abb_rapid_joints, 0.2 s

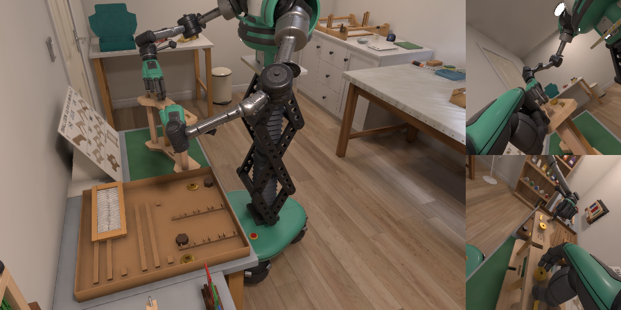R joints 59 29 -67 86 88 -67 -43, 452 2 250, -2 0 -100, 0 100 0, 34, tips 15 22 125, 24 72 125, 6 71 125, -10 40 66, -22 39 60. L joints 37 48 -46 57 145 -93 -108, 427 241 239, -7 -73 -68, 5 68 -73, 0, tips 21 -44 81, 17 -46 124, 6 -43 75, -10 -40 66, -23 -39 59. Torso joints 436. Base. Camera 565 1252 750, -27 -80 -54, -95 32 0
T_ROB_R: MoveAbsJ [59.3,29.0,-67.4,86.4,88.2,-67.0,-43.0], vmax, fine, tool0;
T_ROB_R: g_MoveTo 34.3;
T_ROB_R: Set_thumb [15.2,22.1,124.7];
T_ROB_R: Set_index [23.7,71.7,125.0];
T_ROB_R: Set_middle [5.9,71.2,125.5];
T_ROB_R: Set_ring [-9.7,40.1,66.2];
T_ROB_R: Set_little [-21.5,39.0,59.7];
T_ROB_L: MoveAbsJ [37.3,48.3,-46.3,56.7,145.3,-93.2,-107.6], vmax, fine, tool0;
T_ROB_L: g_MoveTo 0.0;
T_ROB_L: Set_thumb [21.3,-43.6,80.7];
T_ROB_L: Set_index [17.5,-46.1,124.0];
T_ROB_L: Set_middle [6.2,-43.4,74.7];
T_ROB_L: Set_ring [-9.6,-39.9,66.2];
T_ROB_L: Set_little [-22.5,-39.0,59.5];
Set_torso [436.2];
Set_base [0.0,0.0,0.0];

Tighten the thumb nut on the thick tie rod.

T_ROB_R: MoveAbsJ [59.2,28.4,-67.5,85.5,88.1,-66.8,-43.4], vmax, fine, tool0;
T_ROB_R: g_MoveTo 34.0;
T_ROB_R: Set_thumb [15.3,22.0,124.7];
T_ROB_R: Set_index [24.4,70.9,124.7];
T_ROB_R: Set_middle [5.8,71.3,125.5];
T_ROB_R: Set_ring [-9.8,40.1,66.3];
T_ROB_R: Set_little [-21.4,39.1,59.8];
T_ROB_L: MoveAbsJ [37.3,47.5,-46.8,55.1,144.4,-93.5,-108.4], vmax, fine, tool0;
T_ROB_L: Set_thumb [21.3,-43.8,80.8];
T_ROB_L: Set_index [21.5,-29.1,116.0];
T_ROB_L: Set_middle [6.2,-43.4,74.6];
T_ROB_L: Set_ring [-9.4,-39.7,66.3];
T_ROB_L: Set_little [-22.4,-39.1,60.2];
